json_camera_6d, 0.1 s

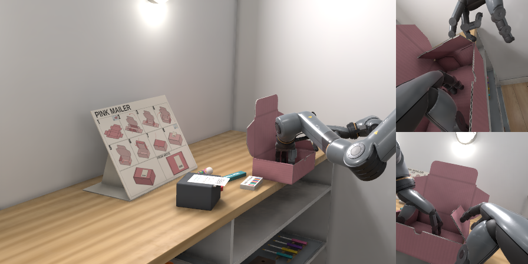R 442 62 1912, -63 78 2, -71 -58 40, 83, tips 19 -31 113, 28 97 124, 6 41 64, -13 49 116. L 329 142 1843, 5 97 22, -5 23 -97, 90, tips 17 6 124, 28 -100 125, 6 -101 124, -17 -100 121. Base. Camera 1406, 2 -98 -22
{"right": {"position": [0.442, 0.062, 1.912], "rotation": [-0.318, -0.239, -0.917, -0.710, -0.582, 0.398], "gripper": 0.083, "thumb": [0.019, -0.031, 0.113], "index": [0.028, 0.097, 0.124], "middle": [0.006, 0.041, 0.064], "ring": [-0.013, 0.049, 0.116]}, "left": {"position": [0.329, 0.142, 1.843], "rotation": [0.998, -0.034, -0.056, -0.047, 0.225, -0.973], "gripper": 0.090, "thumb": [0.017, 0.006, 0.124], "index": [0.028, -0.100, 0.125], "middle": [0.006, -0.101, 0.124], "ring": [-0.017, -0.100, 0.121]}, "base": [0.000, 0.000, 0.000]}

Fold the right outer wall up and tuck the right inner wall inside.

{"right": {"position": [0.424, 0.064, 1.924], "rotation": [-0.351, -0.238, -0.906, -0.695, -0.582, 0.422], "gripper": 0.085, "thumb": [0.019, -0.031, 0.113], "index": [0.028, 0.102, 0.123], "middle": [0.006, 0.040, 0.065], "ring": [-0.013, 0.049, 0.116]}, "left": {"position": [0.330, 0.153, 1.844], "rotation": [0.997, -0.053, -0.063, -0.052, 0.183, -0.982], "gripper": 0.090, "thumb": [0.017, 0.006, 0.124], "index": [0.029, -0.100, 0.125], "middle": [0.006, -0.100, 0.126], "ring": [-0.018, -0.100, 0.121]}, "base": [0.000, 0.000, 0.000]}
